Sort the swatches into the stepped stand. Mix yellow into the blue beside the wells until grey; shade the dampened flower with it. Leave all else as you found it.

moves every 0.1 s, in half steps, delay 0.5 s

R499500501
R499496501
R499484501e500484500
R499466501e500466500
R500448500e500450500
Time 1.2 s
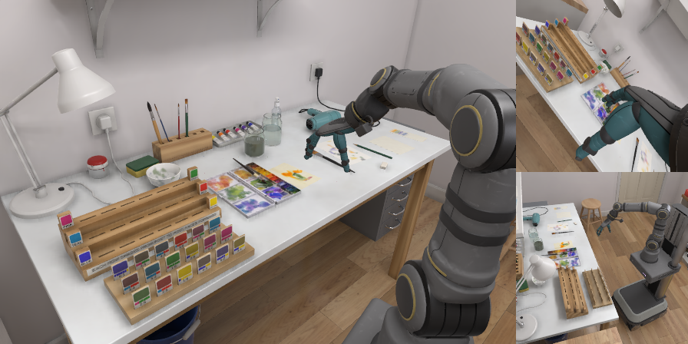C530 R540599434500600500422500562081t513490603i518589604m503590605e567540343

R500436500e500444500
R500434500e500444500
R499438501e500444500
R499442501e500444500
R499444501e500444500
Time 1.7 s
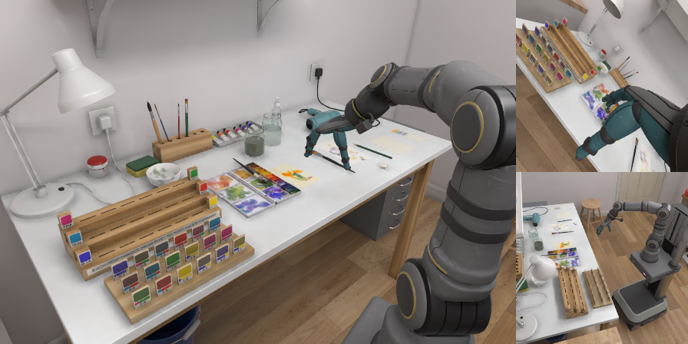C530 R540596434500600500422500562081t513490603i518589604m503590605e567538343

R500446503e500444500
R500446503e500444500
R500448503e500444500
R499458501e500444503
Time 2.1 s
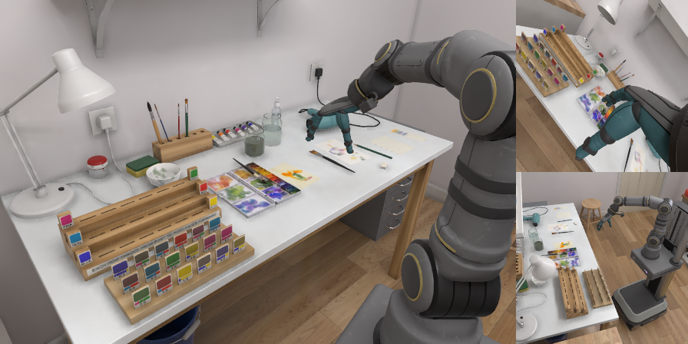C530 R540586434500600500422500562081t513490603i518589604m503590605e567529343

R500474500e499460501
Re500480500
hold
hold
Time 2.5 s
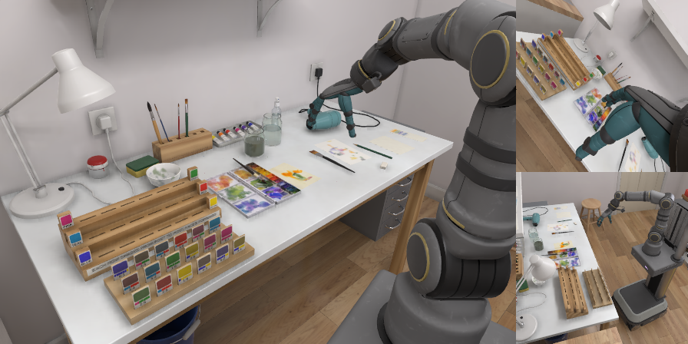C530 R540577434500600500422500562081t513490603i518589604m503590605e567520343

hold
R499498501
hold
R499500501
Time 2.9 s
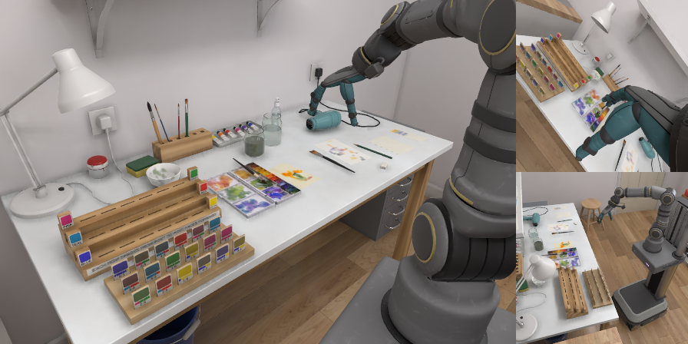C530 R540571434500600500422500562081t513490603i518589604m503590605e567513343

R499510499494502497500
R498532493487504493500
R501560484475506488500
R503590473464510480500
R507614460452512472500
R510634444443516467500
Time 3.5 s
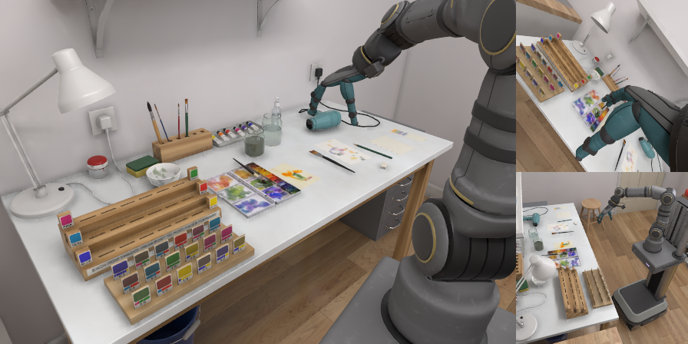C530 R540571434500600500422500563081t513490603i518589604m503590605e567513343

R515642430439518460500e503510576
R520644416439518455500e514516583
R520636407443518453500e529522586
R517624404450514454500e542530587
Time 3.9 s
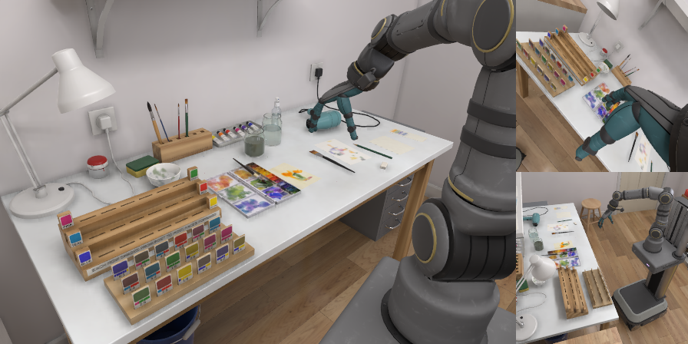C530 R540582431507599485425515565081t513490603i518589604m503590605e566513347

R510604409463512458500e555536585
R499584421477510463500e569542579
R485562440496510472500e581548569
R470542465515510484500e593554555
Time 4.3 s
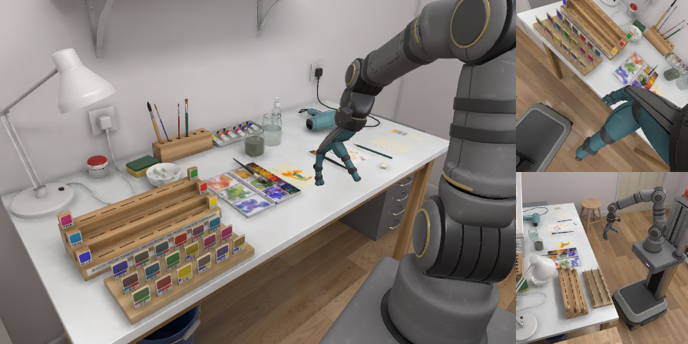C530 R544605418525584452439552560081t513490603i518589604m503590605e566514358

R454518491531514499500e601558541
R440494518546518512500e606562526
R427474539555514529500e605566515
R421468547560494541500e595572511
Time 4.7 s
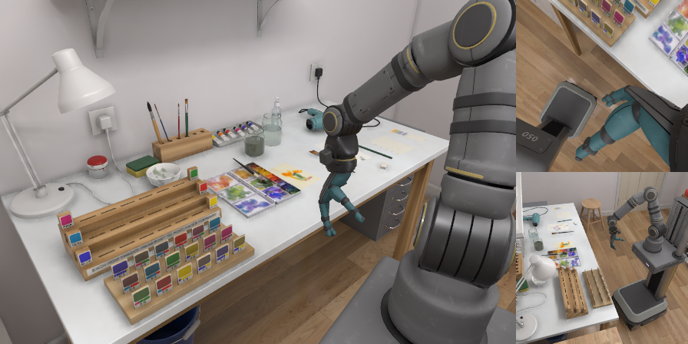C530 R546621402539564433459577549081t513490603i518589604m503590605e574520373

R416468545559472548500e581574512
R415466536556456549500e566572514
R419462526552454544500e553568513
R427458517546458539500e543560509
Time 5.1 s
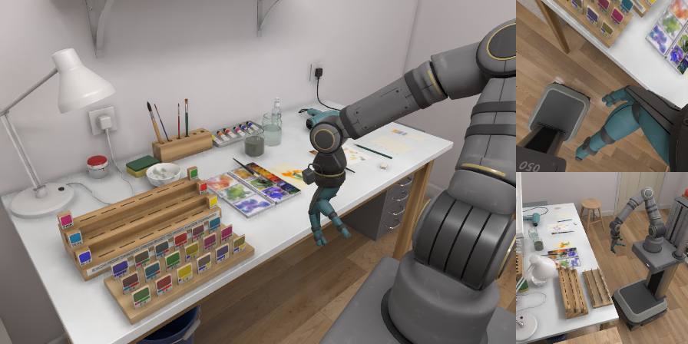C530 R538625401535574442464568564081t513490603i518589604m503590605e590529381

R440460513540466534500e534552507
R454464509529474527500e526540505
R468474506521482519500e517528502
R482484502e510516501
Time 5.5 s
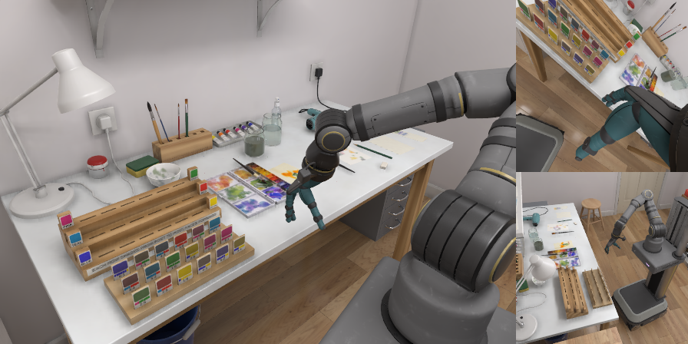C530 R524620409518595473441532574081t513490603i518589604m503590605e604541383

hold
hold
hold
hold
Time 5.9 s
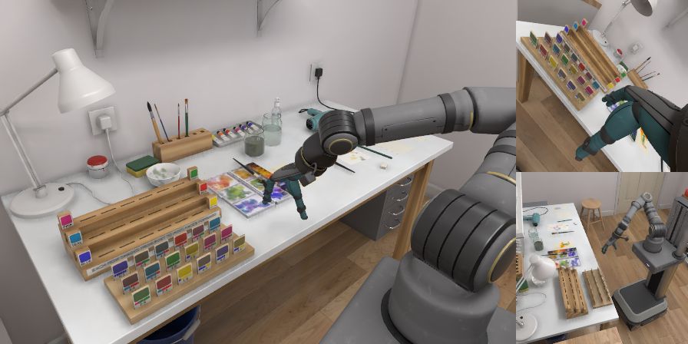C530 R514614412503600496424505565081t513490603i518589604m503590605e610549385

B504504496
B513514486
B524525475
B533533466
B538537462
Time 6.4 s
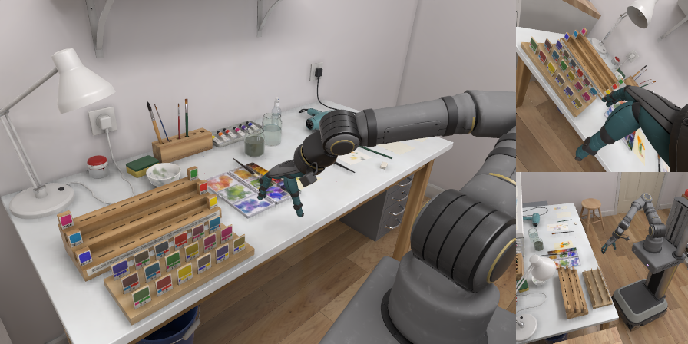C530 R513612412500600500422500563081t513490603i518589604m503590605e611552385

B538537462
B533533466
B524525474
B513513486
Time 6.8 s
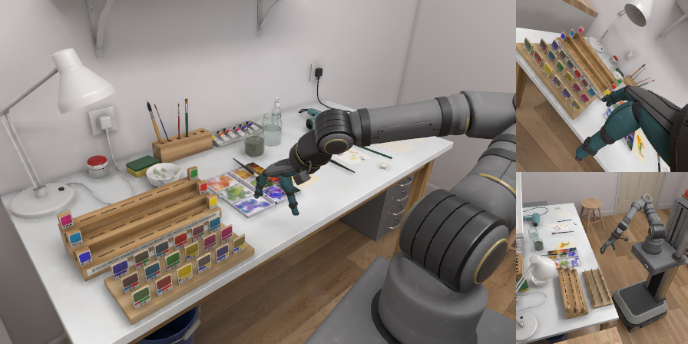C530 R509612414500600500425500566081t513490603i518589604m503590605e605552383

hold
hold
hold
hold
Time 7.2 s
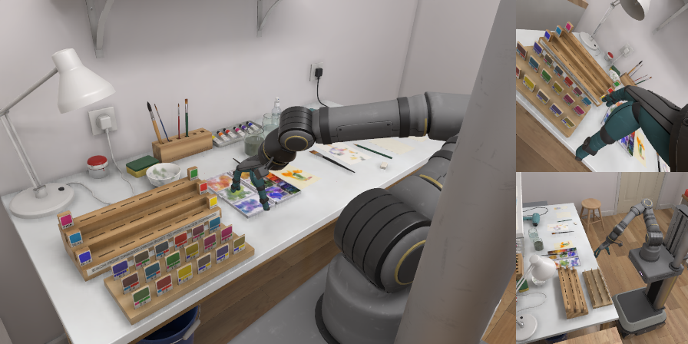C530 R495613419500600500432500573081t513490603i518589604m503590605e589552377

hold
hold
R470510491t500504501i500497501m500496500
R440522483t500509501i500491501m500490500
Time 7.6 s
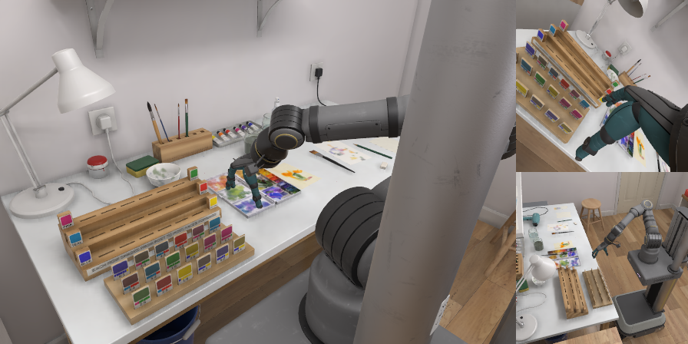C530 R494613420500600500434500575081t513490603i518589604m503590605e585552377

R408536473t500511501i500489501m500488500
R394542468t500513500i500488500m500488500e405490589
R385544465t500511500i500490500m500488500e391500593
R382544463t500511500i500489500m500488500e381510586
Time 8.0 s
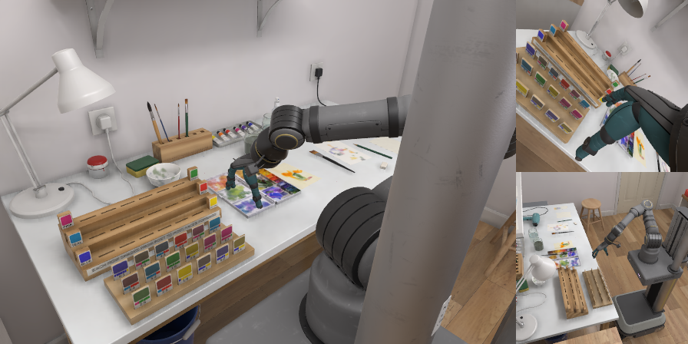C530 R493613420500600500434500575081t513490603i518589604m503590605e585552377

R379546463t500513500i500489500m500488500e372518578
R381546461t500512500i500489500m500488500e368526567
R381546461t500510500i500489500m500492500e368532555
R382546463t500503500i500494500m500495500e365536541
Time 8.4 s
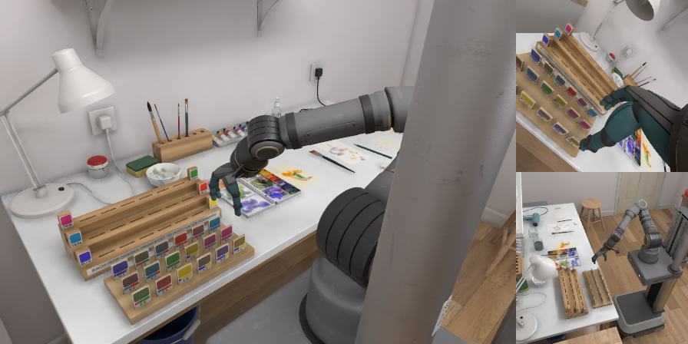C530 R482617417501600499434501575063t513502605i518577606m503577605e575549387

R382546463t500504500i500496500m500497500e365540529
R382544463501500501500t500503499i500496499e369542516
R389542464t501512497i500491498m500495499e378546505
R399538468t500501500i500500499m500499500
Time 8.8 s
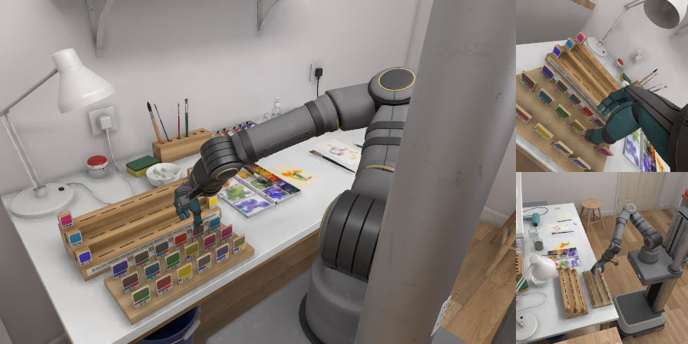C530 R462625411501600499434501575034t513516605i518563606m504562605e555551400

R422530475i500503501
R447522484
R471512493
hold
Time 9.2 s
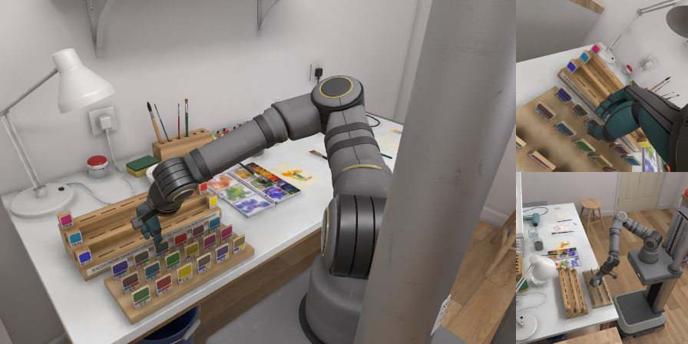C530 R443632404501600500434501575022t513522605i518556605m504557605e533557406

hold
hold
hold
hold
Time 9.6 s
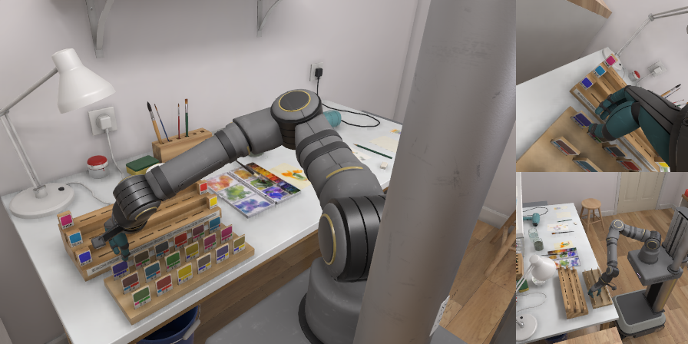C530 R428638400501600500434500575019t513524604i518556606m504555605e517563405

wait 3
R501498501
hold
hold
R500514503500502500500t500505500i500493500m500495500
R502530504
R502538504t500505500i500493499m500495500
R500534503t500505500i500493499m500495500
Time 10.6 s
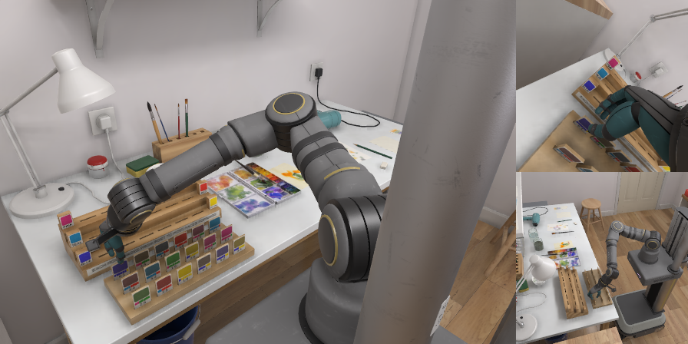C530 R427639399500600500434500575020t513523604i518556606m504555605e516564405

R501522501t500504500i500494500m500495500
Rt500505500i500495500m500494500
Rt500505500i500496500m500494500
Rt500503499i500497499m500499499
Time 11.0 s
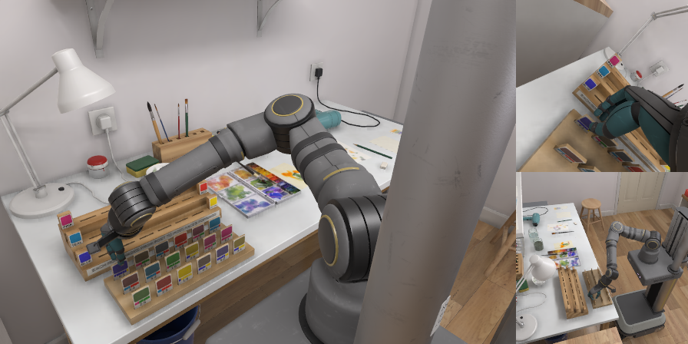C530 R427641400500600500435500576011t513527605i518550606m504551605e515565405

Rt501507497i499495497m500500498
R500498500t501511496i499493497m500499498
R500484500t501511496i499493497m500498499
R499466501i499492497m500497499
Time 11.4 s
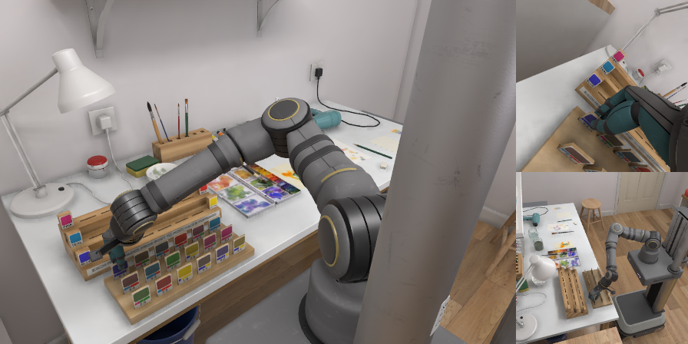C530 R427645400500600500435500576002t513531605i518545606m504545606e514567405

R499438504e514476499
R493422510
R473430532
R449454556
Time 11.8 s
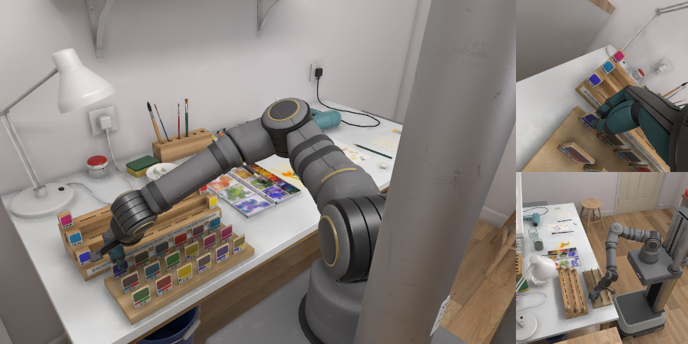C530 R427645400500600500435500576000t513532604i518544606m503546605e514567405

R432486574
R430510577e454536491
R445518563
R461518546
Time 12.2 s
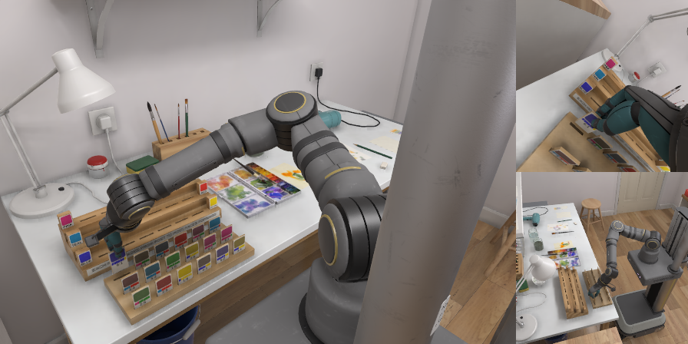C530 R426636401500600500435500576000t512532604i517544605m503545605e516563405

R480510525
hold
R499502504
hold
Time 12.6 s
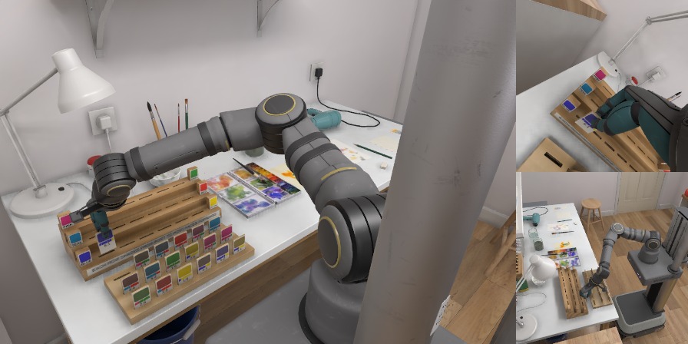C530 R416633412501600500435501576000t512532604i517544605m503545605e511564403

hold
hold
hold
R501500499
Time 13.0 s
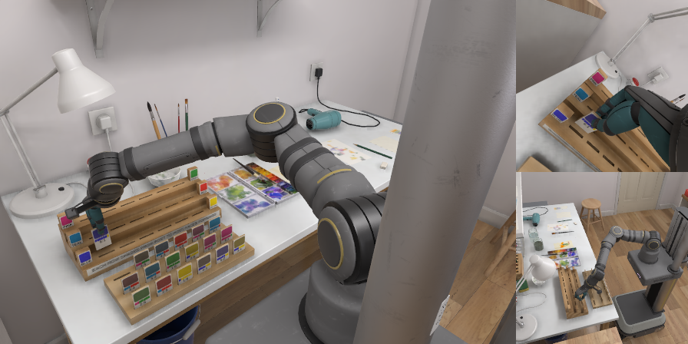C530 R412635416500600500435500576000t512532604i517544605m503545605e507568403

R504504498500500503500
R506508497500502503500
R508510497
R507512495500502503500
R507512495500502503500
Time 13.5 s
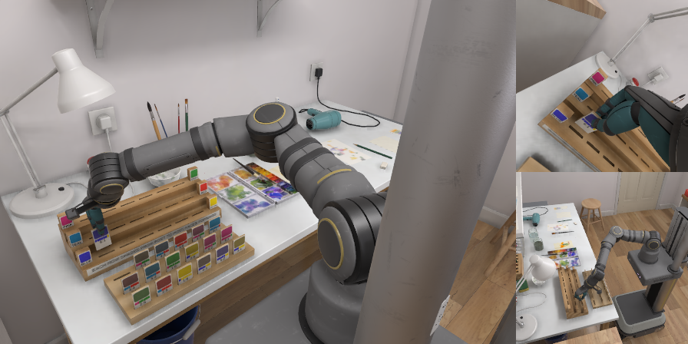C530 R412635416500600500435500576000t512532604i517544605m503545605e507568403

R506512497500502503500
R504512498
R503514500
R501514501
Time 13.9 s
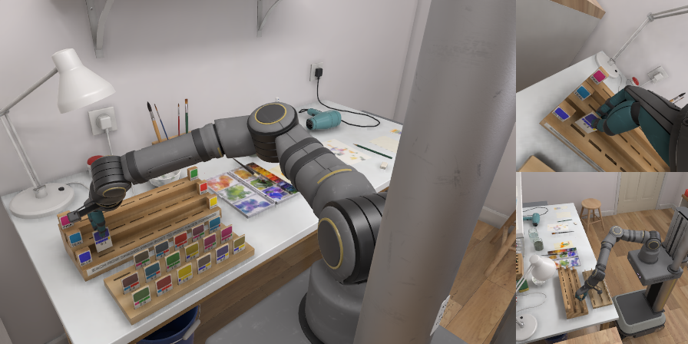C530 R413636416499600500435499576000t512532604i517544605m503545605e508568403

R501514501
R501514501
R500512500
hold
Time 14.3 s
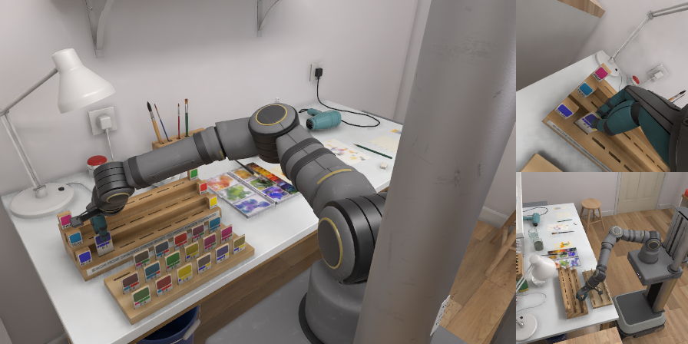C530 R414638415497600500436498577000t512532604i517544605m503545605e509569403

hold
hold
hold
R501500501t500505498i500495498m500499499
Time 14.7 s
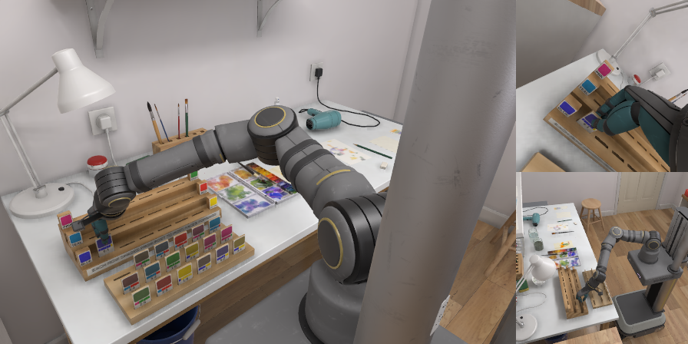C530 R414641415498600500436498577000t512532604i517544605m503545605e508570403

R501502501t500501500i500499500m500499500
Rt500499500i500501500m500501500
Rt500499500i500502500m500502500
Rt500498500i500502500m500503500
R500498500t500498500i500503500m500503500
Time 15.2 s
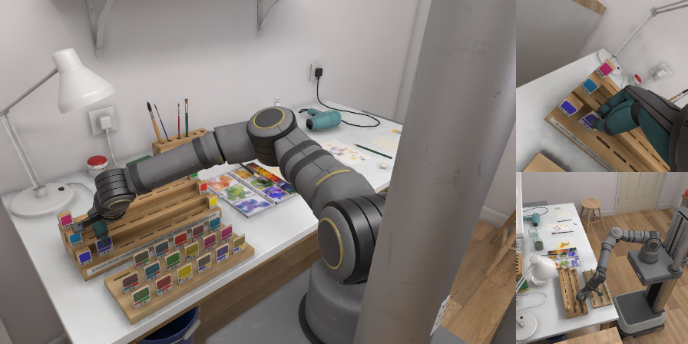C530 R414642415497600500436498577000t512532604i517544605m503545605e508570403

R500494500t500492500i500509500m500508500
R500484500t501494500i500509500
R503454500e510480501
R510428501i501503500e521468503
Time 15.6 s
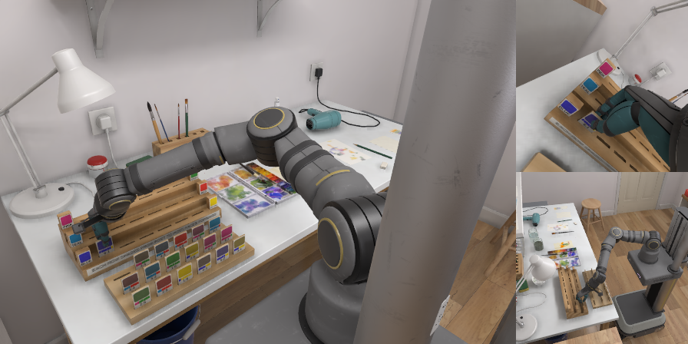C530 R414642415497600500436498577003t512530604i517546606m503547605e508570403

R538420500t500499500e546456509
R574434500e576452515
R608464498e600456518
R627494497500498497500e613466516
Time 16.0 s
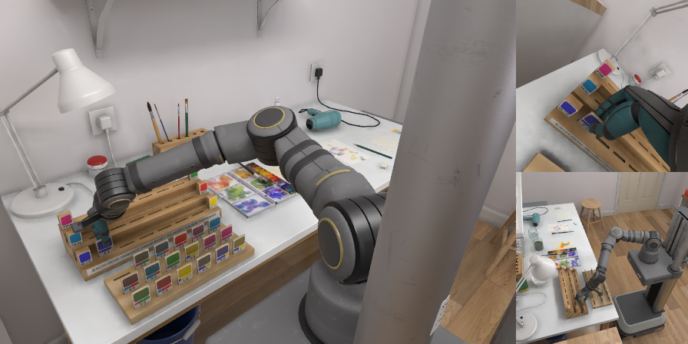C530 R414641415498600500436498577017t512524604i517554606m503554605e508570403

R636516497
R639526497
R641528497
R641528497
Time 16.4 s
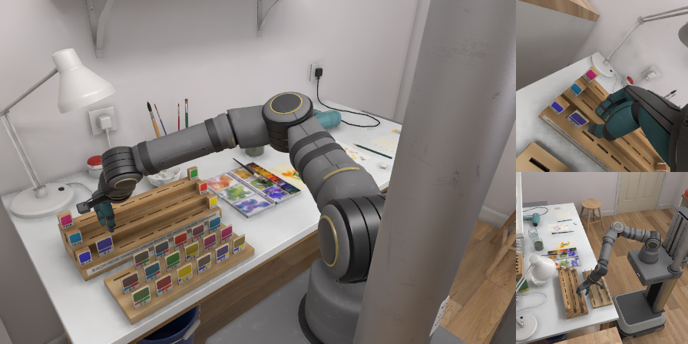C530 R420629415497600501436498577020t513523604i518556606m503555605e514564405

R640528495498498496500e623486475
R639528497
R633526497
R622524495
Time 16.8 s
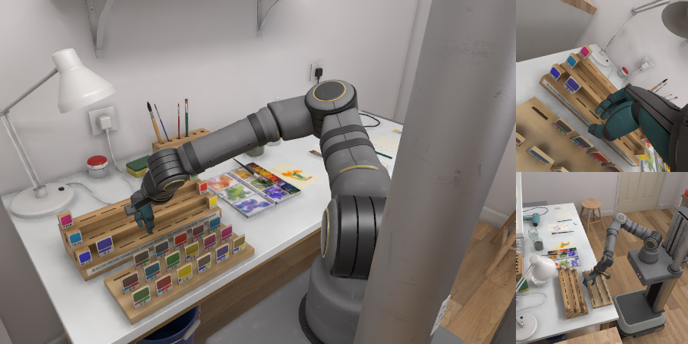C530 R442631415498600501435498576020t513523604i518556606m503555605e533559407

R596518496
R568514497
R538508500
hold
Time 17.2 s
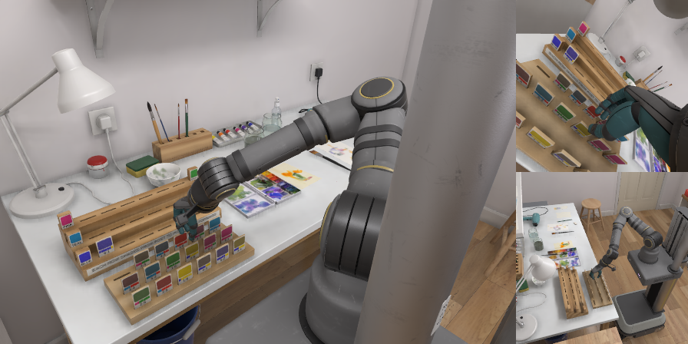C530 R465635414499600501435499576020t513523604i518556606m503555605e553556403

hold
hold
hold
hold
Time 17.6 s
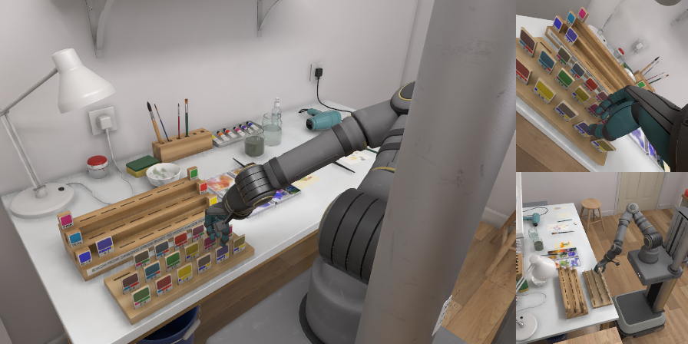C530 R480638414499600501434499576020t513523604i518556606m503555605e568554396

hold
R497516500499498499500t500505500i500494500m500495500
R496532502
R496540502t500505500i500493499m500495500
R497534503t500505500i500493499m500495500
R499522501t500504500i500494500m500495500
Rt500504500m500495500
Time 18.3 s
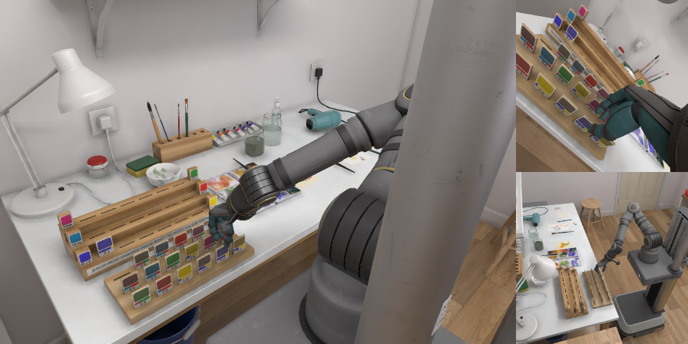C530 R482639414499600500435499576020t513523604i518556606m503555605e570554394

R500504500t500505500i500495500m500495500
Rt500502499i500498499m501500500
Rt500506498i499495498m501499499
R500498500t501510496i499493496m500498498
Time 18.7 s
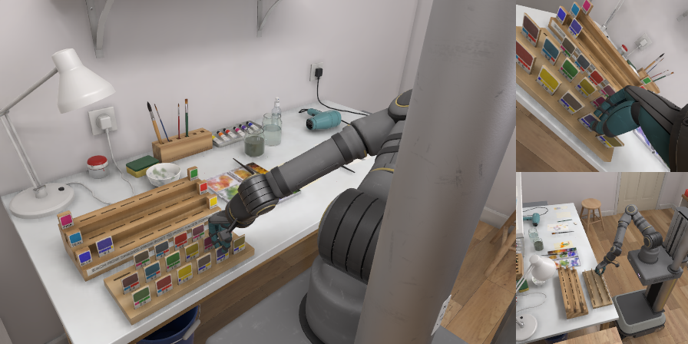C530 R481644414500600500434500575006t513530605i518547605m503548605e568558397

R500484500t501512496
R499464501t502513496i499492497m500496499
R500436503
R497414503t501511496
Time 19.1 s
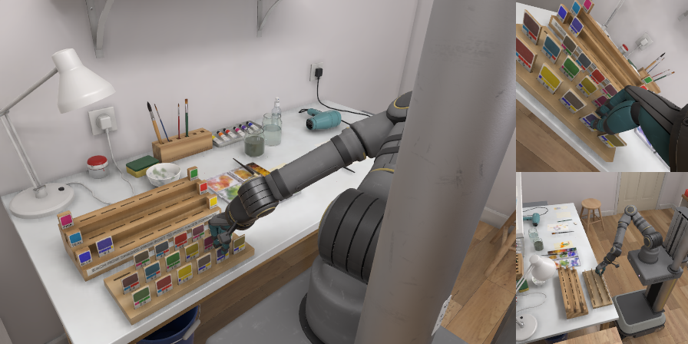C530 R481645414500600500434500575001t513531605i518544606m504545606e568559397

R480400504
R459402506e476444478
R424434512
R396474519
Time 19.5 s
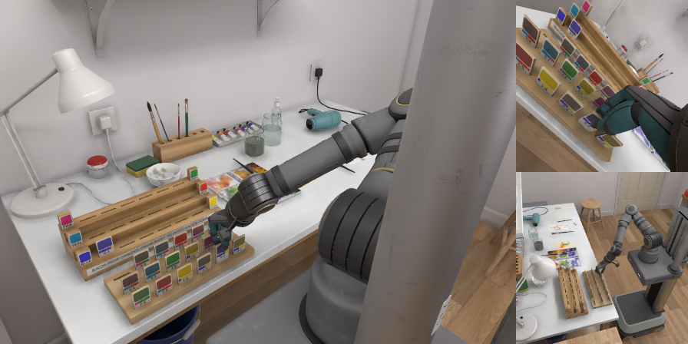C530 R481642414500600500434500575000t513533604i518545606m503545605e568557397

R376504522
R368520526
R367524524e375544554
R367526524e374550542
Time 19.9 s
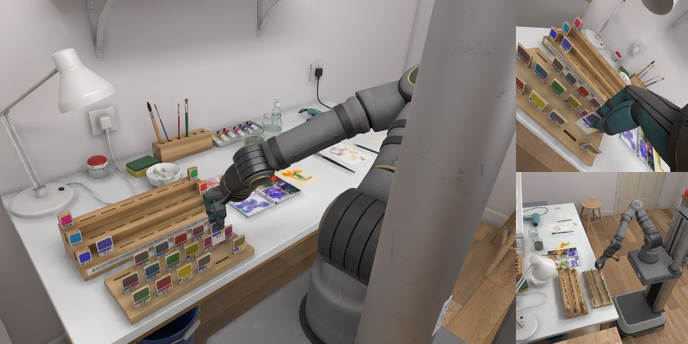C530 R477627415500600500434500575000t512533604i517544606m503545606e568546391

R368526523e377552531
R369526524e378552518
R375526524e384552508
R388526522e395550499
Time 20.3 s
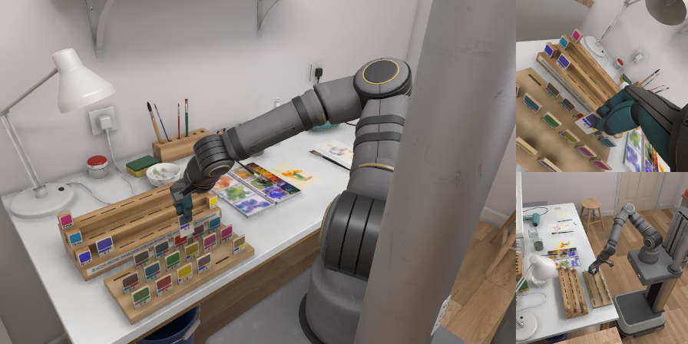C530 R458626418500600499434501575000t512533604i517544606m503545606e552547399

R417526516e421540495
R447524511e447532495
R473518508
hold
